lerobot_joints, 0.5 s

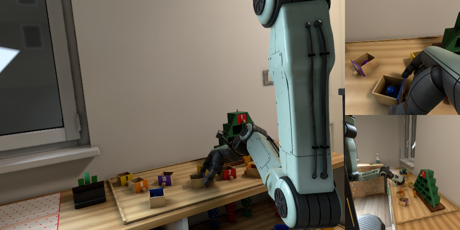R joints 84 -9 117 35 -70 8, 288 -399 43, 60 12 -79, 19 -98 0, 46, tips 19 12 149, 20 101 150, 8 52 90, -13 48 79. Torso joints 618. Base. Camera 256 514 391, 15 -98 -10, -99 -14 -10
{"j1.pos": 84.1, "j2.pos": -9.1, "j3.pos": 116.8, "j4.pos": 35.0, "j5.pos": -70.3, "j6.pos": 7.5, "grip.pos": 40, "thumb_x.pos": 19.1, "thumb_y.pos": 11.9, "thumb_z.pos": 148.7, "index_x.pos": 19.9, "index_y.pos": 100.7, "index_z.pos": 150.5, "middle_x.pos": 8.1, "middle_y.pos": 52.4, "middle_z.pos": 89.7, "ring_x.pos": -13.3, "ring_y.pos": 48.2, "ring_z.pos": 79.5, "t1.pos": 617.9, "forward.pos": 0.0, "left.pos": 0.0, "turn_left.pos": 0.0}

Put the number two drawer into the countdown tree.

{"j1.pos": 84.0, "j2.pos": -9.3, "j3.pos": 115.7, "j4.pos": 35.1, "j5.pos": -69.0, "j6.pos": 6.7, "grip.pos": 39, "thumb_x.pos": 19.1, "thumb_y.pos": 13.8, "thumb_z.pos": 148.7, "index_x.pos": 19.4, "index_y.pos": 99.6, "index_z.pos": 150.0, "middle_x.pos": 8.1, "middle_y.pos": 52.4, "middle_z.pos": 89.8, "ring_x.pos": -13.3, "ring_y.pos": 48.2, "ring_z.pos": 78.7, "t1.pos": 617.9, "forward.pos": -0.2, "left.pos": 0.0, "turn_left.pos": 0.0}
